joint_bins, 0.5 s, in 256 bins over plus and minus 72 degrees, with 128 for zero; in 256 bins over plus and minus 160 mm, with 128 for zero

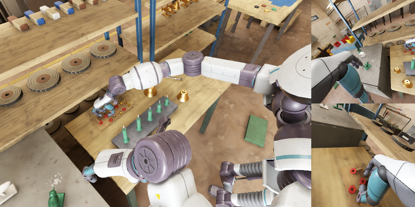R joints 103 21 -86 61 -109 51 -153, 951 -13 21, -12 8 -99, 94 33 -9, 19, tips 24 31 134, 25 85 135, 8 55 93. L joints 107 75 -44 123 75 -102 54, 594 398 437, 0 -1 -100, -97 -24 0, 119, tips 21 14 152, 30 -130 154, 6 -130 154. Torso joints 436. Base. Camera 445 544 992, 20 -61 -77, -94 -34 3

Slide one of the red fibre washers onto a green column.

128 128 128 128 128 127 128 29 128 132 128 128 125 129 128 128 128 128 128 128 128 128 128 128 255 128 128 128 128 128 128 128 128 128 128 128 128 128
